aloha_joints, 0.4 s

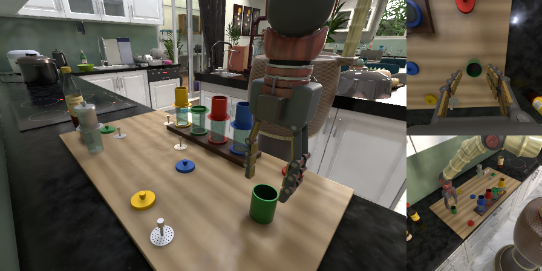R joints -24 43 28 68 0 41 22, 658 285 110, -1 0 -100, -3 100 0, 66. Torso joints 415. Camera 952 423 341, -61 -66 -43, -74 67 1
[-0.424, 0.749, 0.485, 1.182, 0.004, 0.724, 0.392, 0.50, 0.415]

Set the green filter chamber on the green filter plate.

[-0.422, 0.753, 0.487, 1.179, 0.007, 0.714, 0.388, 0.50, 0.415]
